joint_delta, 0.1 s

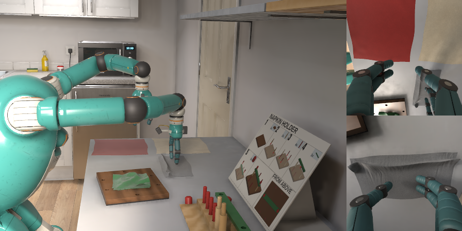R joints 119 30 -81 60 95 -86 -32, 611 -3 36, 1 -1 -100, 4 100 -1, 50, tips 0 -34 145, 12 33 147, -12 33 147. L joints 132 75 -89 108 -72 87 58, 491 196 144, 0 1 -100, 100 -3 0, 46, tips 0 32 145, 12 -31 147, -12 -31 147. Torso joints 357. Base. Camera 310 -1509 559, 18 96 -22, 98 -18 3

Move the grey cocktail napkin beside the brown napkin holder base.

R497501499503498503501501t500499501i500500500m500500500 L500500500500500500500499t500500500i500500500m500500500 B500500500
